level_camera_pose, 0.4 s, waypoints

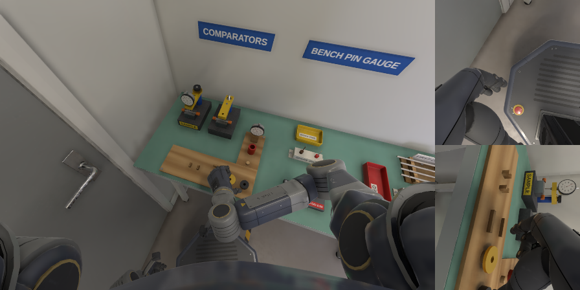R 38 615 237, 50 74 44, -66 0 75, 70, tips 15 -10 123, 15 105 124, 6 43 74, -10 40 66, -21 39 60. L -211 917 -79, 58 74 -34, 51 -66 -55, 96, tips 15 12 123, 21 -106 124, 4 -106 125, -13 -107 122, -28 -104 102. Base. Head -4 58. Camera 1513, 0 85 53, 100 0 0
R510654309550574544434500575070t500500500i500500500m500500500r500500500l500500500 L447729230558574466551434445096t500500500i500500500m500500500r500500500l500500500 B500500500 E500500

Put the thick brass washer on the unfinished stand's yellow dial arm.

R511660311550574544434500575039t500523502i500479502m500500501l500500501 L447729231558575467552435445096
